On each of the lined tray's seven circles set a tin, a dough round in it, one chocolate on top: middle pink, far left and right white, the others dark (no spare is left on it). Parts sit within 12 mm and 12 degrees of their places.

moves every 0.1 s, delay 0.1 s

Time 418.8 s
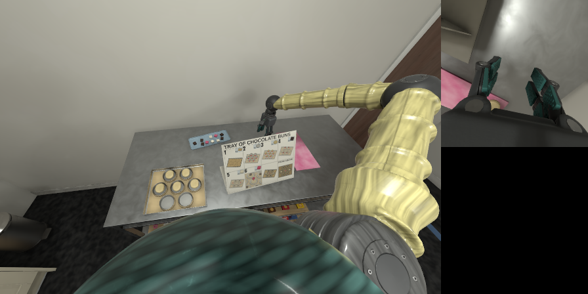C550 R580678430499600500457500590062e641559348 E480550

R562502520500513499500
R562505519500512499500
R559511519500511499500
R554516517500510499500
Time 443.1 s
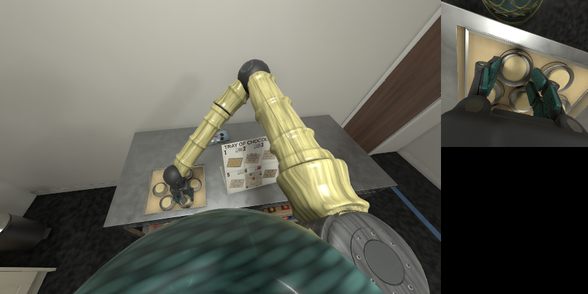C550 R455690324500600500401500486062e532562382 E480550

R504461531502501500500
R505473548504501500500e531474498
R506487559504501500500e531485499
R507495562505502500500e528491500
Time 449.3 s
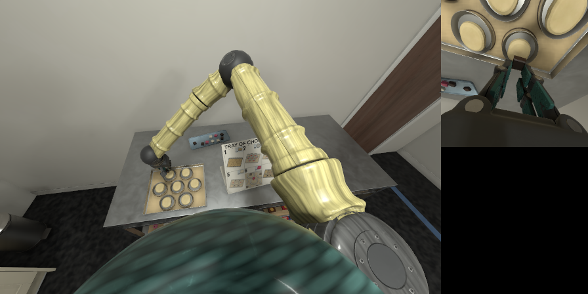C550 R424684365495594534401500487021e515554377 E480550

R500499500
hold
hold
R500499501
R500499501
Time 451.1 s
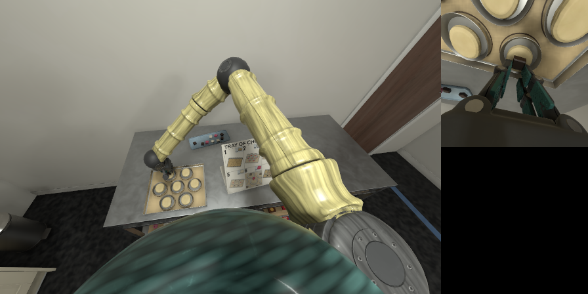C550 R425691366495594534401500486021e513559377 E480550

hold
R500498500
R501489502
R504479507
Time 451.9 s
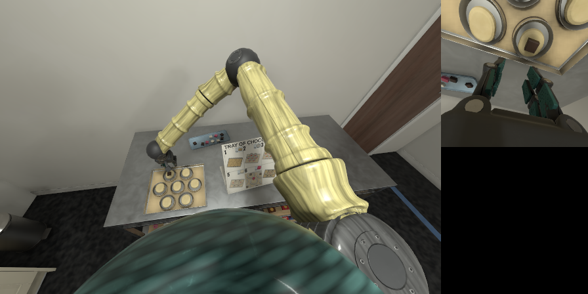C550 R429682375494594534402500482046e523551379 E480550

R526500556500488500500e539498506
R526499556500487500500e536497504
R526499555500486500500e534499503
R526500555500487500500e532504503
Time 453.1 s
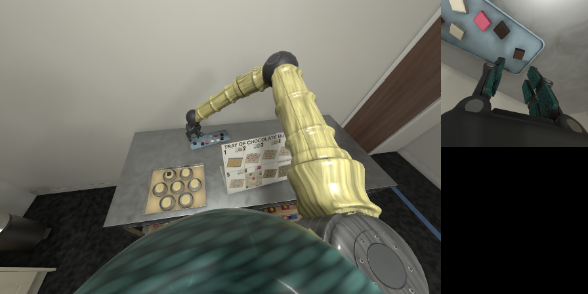C550 R454686429482594528416500445046e553556383 E480550

hold
hold
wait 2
R499500498
hold
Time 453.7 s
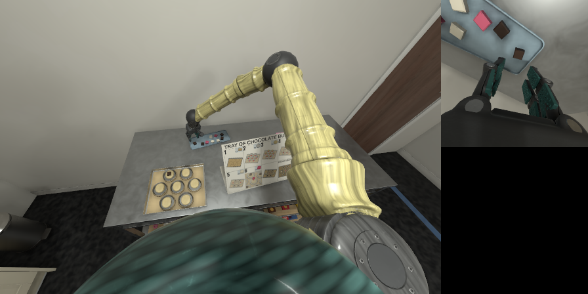C550 R454686429481594528416500445046e554556383 E480550

hold
R500499500
hold
R500507500500500500484
R500520499501499500500
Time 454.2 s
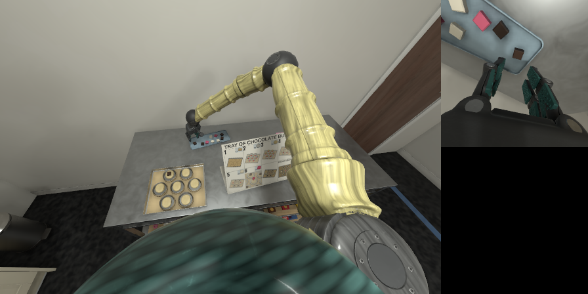C550 R454686429482594528416500445046e553556383 E480550

R501527499501498500500
R501524499
R501515500
hold
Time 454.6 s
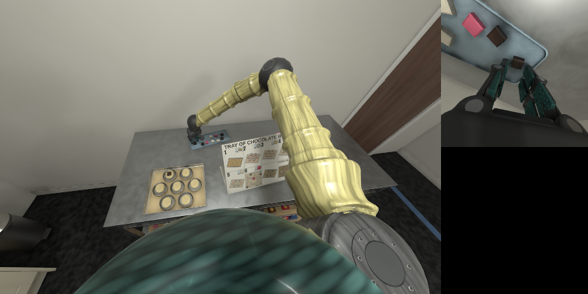C550 R455695429481594528417500444030e551562383 E480550

hold
hold
hold
R500500500500500500488
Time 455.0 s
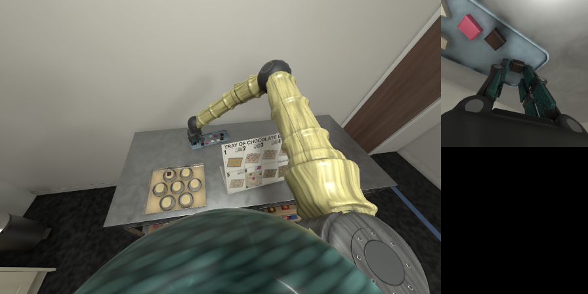C550 R455697429481594529417500444030e551563384 E480550

hold
hold
hold
R499494499
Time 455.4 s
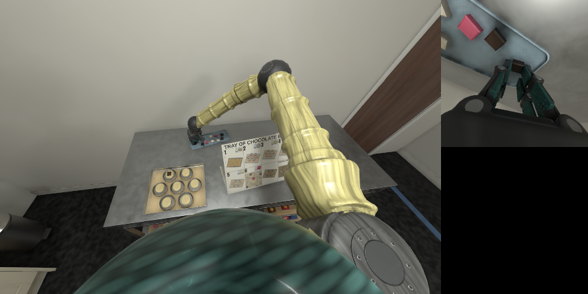C550 R455697429481594529417500444021e551563384 E480550

R499484499500500501497
R499473492500502501497
R499464479499504500497
R497466465500507499497e505473496
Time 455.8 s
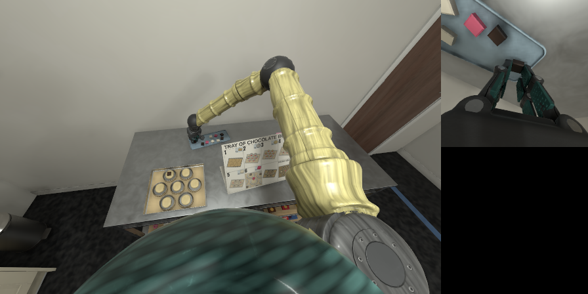C550 R454691427480594529417499445021e553558383 E480550

R494479451500510499497
R493492443499512500500
R494498440499514500500
R494500439499515500500e484498499
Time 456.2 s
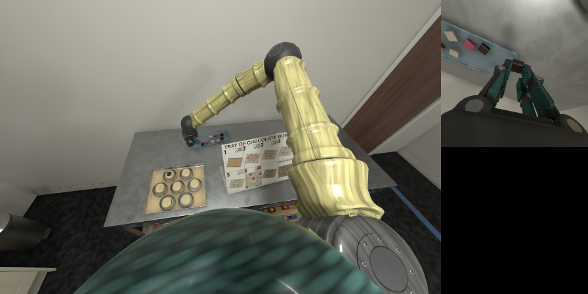C550 R453681409485594531410500457021e553549382 E480550

R494500439500514499497e482503500
R494502440499513499497e479505500
R494503443499512500497e477506500
R495506452499509500500e479508500
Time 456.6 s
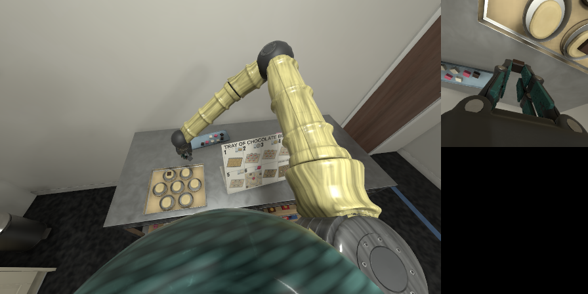C550 R450681383491594533403499476021e545549381 E480550

R496507465500506499500e484510501
R498507480e490508501
R500504491e495503500
R500501498e499500500
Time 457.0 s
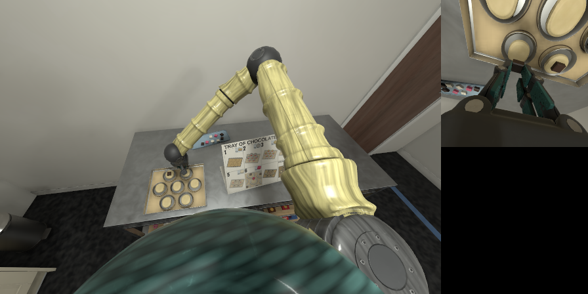C550 R449683367495594534401500486021e538553382 E480550

Re501499500
hold
R500505499
R500514499
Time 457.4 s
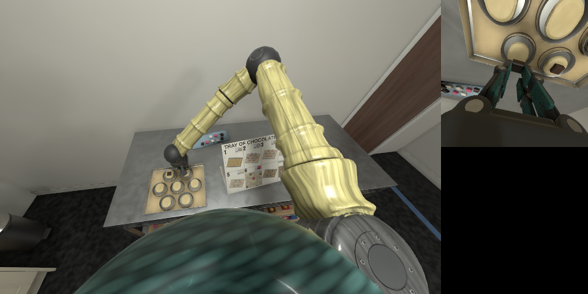C550 R449683367495594534401500486021e538552381 E480550

R500519500500500501500
R500516500
R500509500
hold
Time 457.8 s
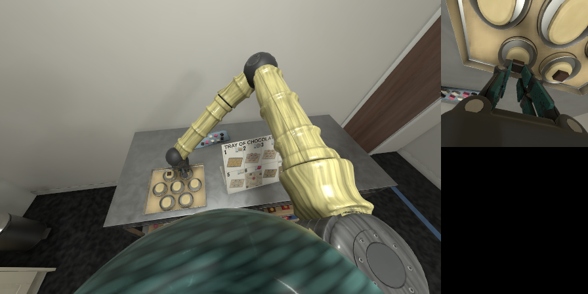C550 R449690367495594534401499486021e536557382 E480550

hold
hold
R500500500500500500525
hold
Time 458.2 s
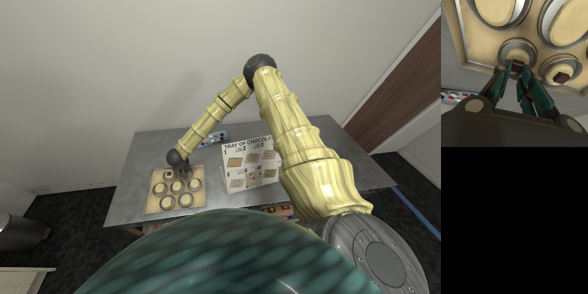C550 R449691367494594534401499486021e536558382 E480550

hold
hold
hold
hold
R500493500
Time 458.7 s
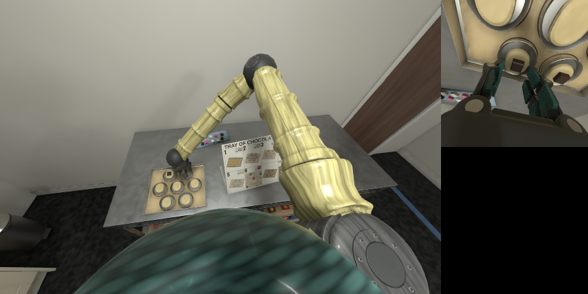C550 R449691367494594534401499486046e536558382 E480550

R501482501500500499500
R506471508500501499500e513478498
R515463520501502499500e528472498
R526468534502503500500
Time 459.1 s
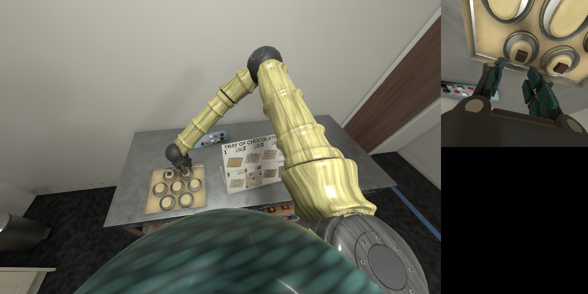C550 R451682369495594534401500487046e539552382 E480550

R534481545503504500500
R538493551503505500500
R539498552503505500500e541498498
R539499552504505500500e540502498
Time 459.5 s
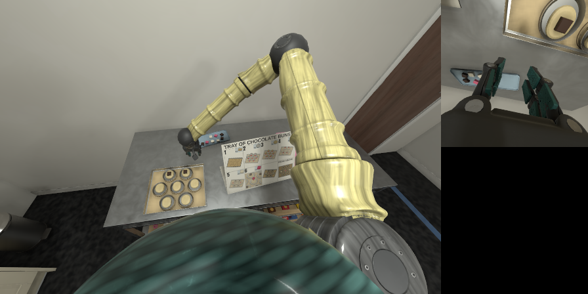C550 R465675389498593538400500493046e556544380 E480550

R539500551504506500500
R539500551505506500500
R538500551505506500500
R538500551504505500500e526505496
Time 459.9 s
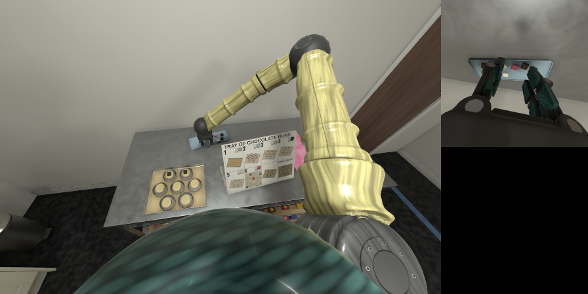C550 R483675411501590543400500501046e571544379 E480550

R539500551504505499500e526506496
R538505550504505499500
R535513546503504500500
R528521537503503500500
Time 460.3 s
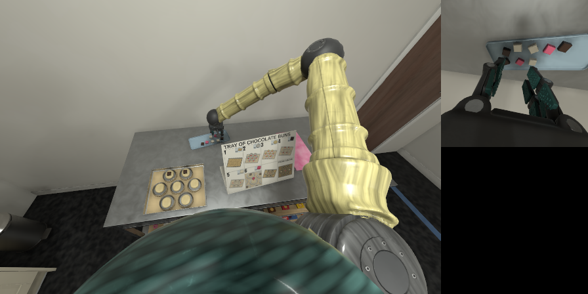C550 R499676434505588548400500509046e581546378 E480550

R517524523502502500500
R507518510
R502508502501501500500
hold
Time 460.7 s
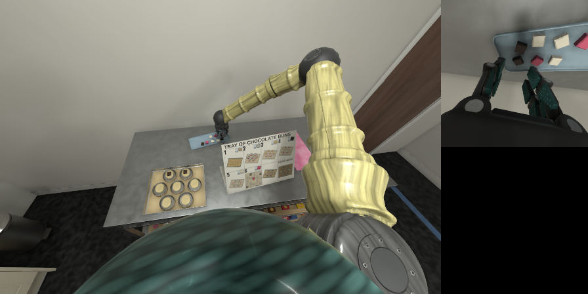C550 R506685442506587549401500511046e583552378 E480550

hold
hold
R498514500501499499489e496512503
R498527501e493521505
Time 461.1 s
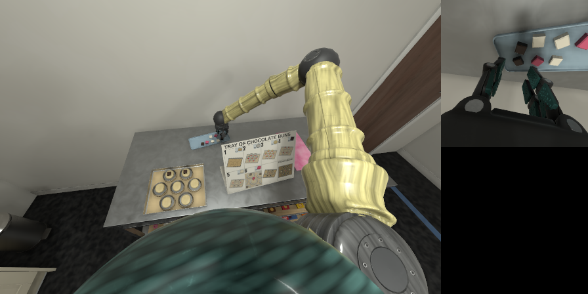C550 R506685443506587550401500512046e583553379 E480550

R499529500
R499521501
R499511499
R499503499
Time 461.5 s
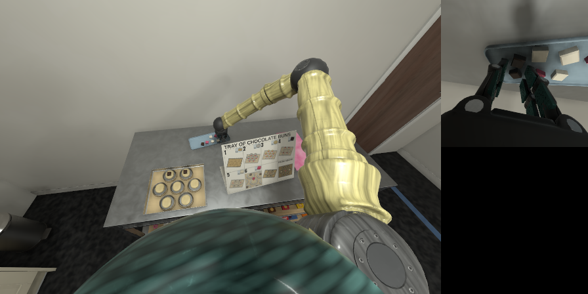C550 R506697443506586550401501511035e580560380 E480550

hold
hold
R500500500500500500483
hold
R500499499
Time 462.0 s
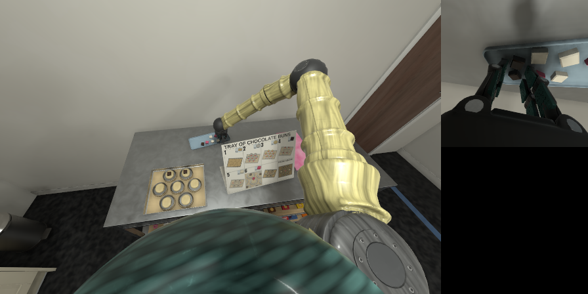C550 R506697443506586550401501511034e579561381 E480550

hold
R500497500
R500487500500500500496
R498473498500500501500
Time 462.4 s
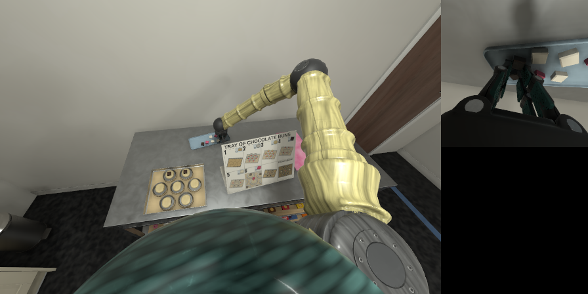C550 R506696443506586550401501511021e580561381 E480550

R493457489500499501500e512473493
R487450479500498500500e510469492
R478461464e502472494
R469478451499498499500e489482499
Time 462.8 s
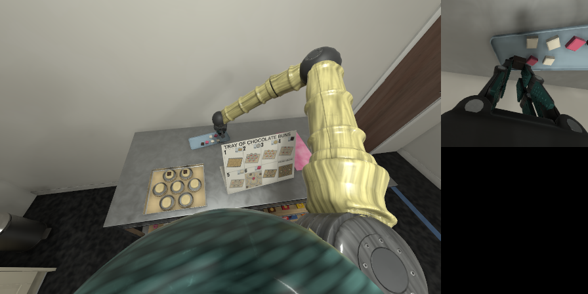C550 R503680438504586551400499510021e584550378 E480550

R463491443499497499500e480492503
R462497442500496500500e475495504
R463500441500496500500e472499505
R463500442499496500500e470503506
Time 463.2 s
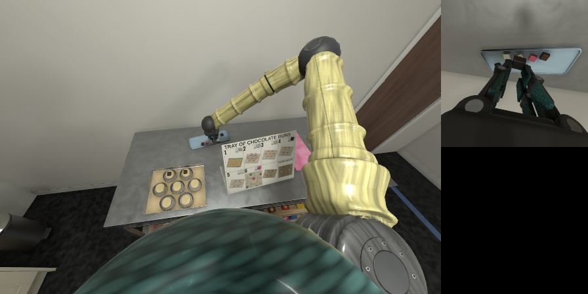C550 R489674416503586551400500505021e577545378 E480550

R463501441499496500500
R463502442499496500500
R463501442500496500500
R463499442500496500500e457506503
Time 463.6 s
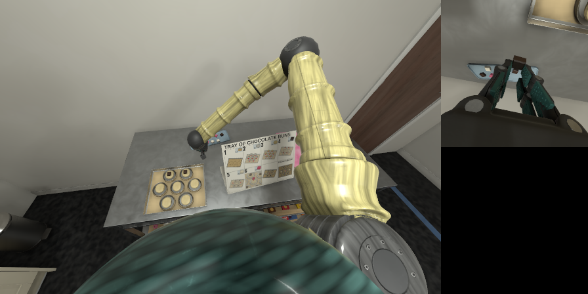C550 R473675390500586550400500499021e562546381 E480550

R464500442499496500500e454509501
R465501443499496500500e451509499
R464500443500496500500e447509497
R463500442500497500500e445511495
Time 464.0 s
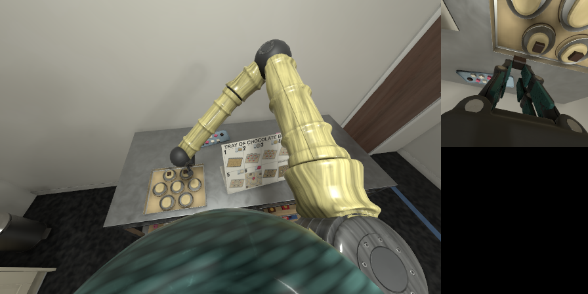C550 R457674365497587550400500494021e541548381 E480550

R463500441500497500500e443512492
R464501442500497500500e443514489
R465507445499497500500
R468513450499497500500
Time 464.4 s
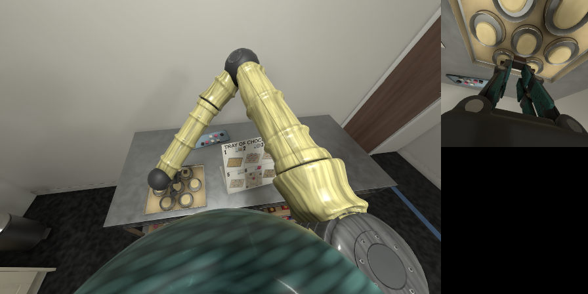C550 R442674340494586550401500489021e516553377 E480550

R477518462
R487520478
R495514491
hold
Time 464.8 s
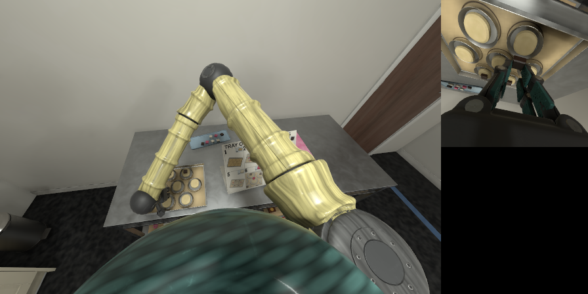C550 R432681324493587550401500486021e498562372 E480550

R500500499500499500500
hold
R499501500
R498510502e500511501
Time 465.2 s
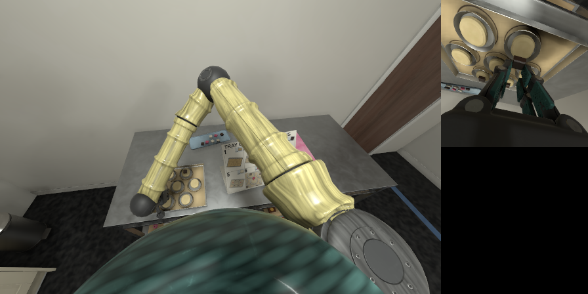C550 R431682323493587549401500486021e497563371 E480550

R497518502
R498518502
R499514500
hold
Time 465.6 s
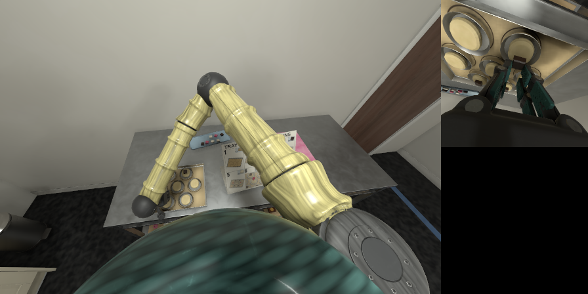C550 R430688324493587549401500486021e496568371 E480550

R500502500
hold
hold
R500499500500500500525
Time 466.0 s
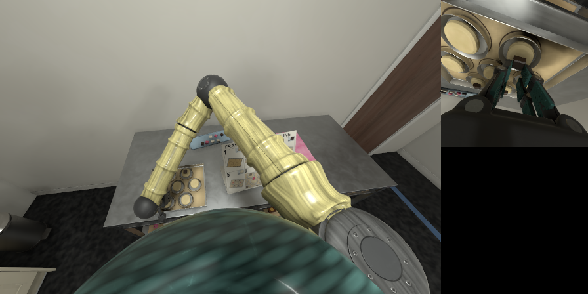C550 R430691324493587549401500486021e495570371 E480550

hold
hold
hold
R500498500
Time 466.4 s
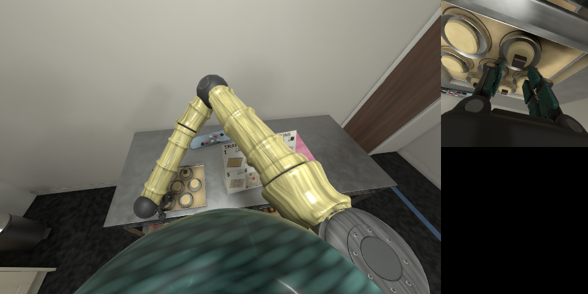C550 R430690324493587549401500486046e495570371 E480550

R500488501
R502476504
R507466517501501500500
R513464533e535467511
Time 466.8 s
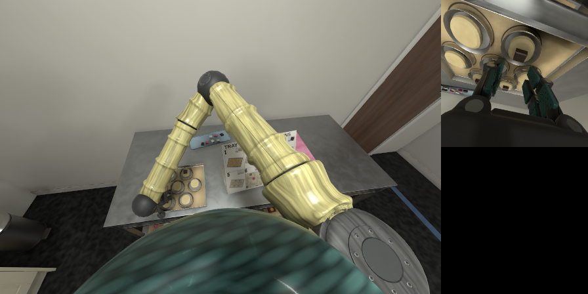C550 R430685324493587549401500486046e497565371 E480550

R519475548502502500500e543473513
R523489556502503500500e544482512
R523497560503503500500e545487512
R523499561503504500500e544490510
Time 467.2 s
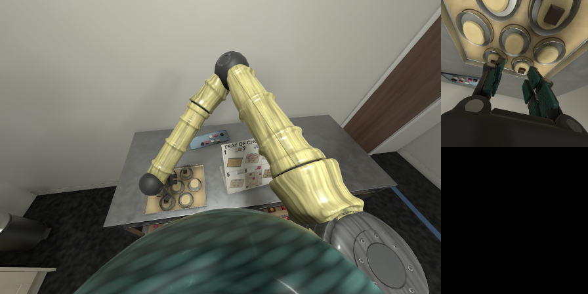C550 R437674343494585552401500488046e514553376 E480550

R523499560504504500500e540491508
R524499561504504500500
R524499560504504501500
R523499559504504501500e533496503
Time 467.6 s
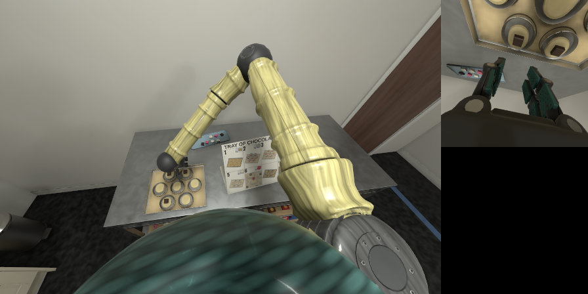C550 R448674370497583556400500494046e531550380 E480550

R524499559504504500500e533499503
R524499559504503500500
R524500561503503500500
R523502560503503500500
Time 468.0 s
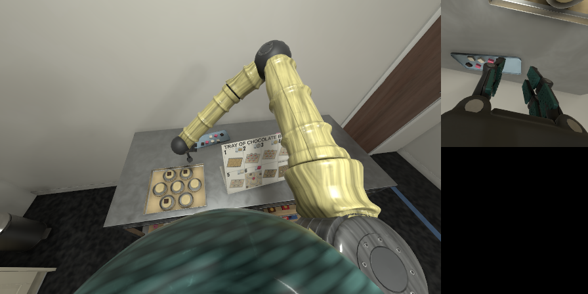C550 R458674396500580561400500500046e546548381 E480550

R521509556503503500500e518509502
R519517550503503500500e512516503
R514523535e504518503
R508523520e500518503
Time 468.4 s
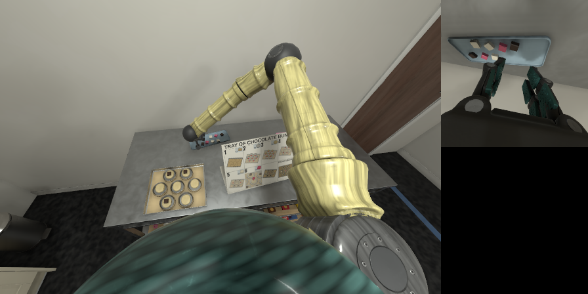C550 R468678421503577563400500504046e554551382 E480550

R502513507501500500500e499512502
R500504500
R499500498
hold
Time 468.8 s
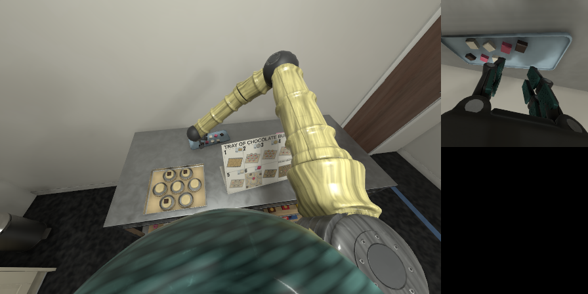C550 R470684426503577564400500505046e554556383 E480550

hold
hold
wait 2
R499514500500501500484
R499527500500502500500
